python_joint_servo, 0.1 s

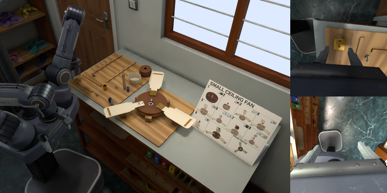R joints -4 7 15 90 -21 90 20, 395 -206 400, 0 0 -100, 0 -100 0, 110. L joints 76 20 -44 129 53 28 1, -56 458 70, -1 -1 -100, 29 96 -1, 54. Torso joints 577. Base. Camera 948 -627 1201, -29 66 -69, 92 39 -1
right.servo_j([-0.068, 0.121, 0.259, 1.574, -0.361, 1.568, 0.351])
right.gripper.move(0.110)
left.servo_j([1.332, 0.349, -0.776, 2.245, 0.925, 0.497, 0.011])
left.gripper.move(0.054)
torso.move(0.577)
base.move(0.000, 0.000, 0.000)

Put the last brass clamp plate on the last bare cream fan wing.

left.servo_j([1.341, 0.360, -0.764, 2.241, 0.942, 0.493, -0.001])
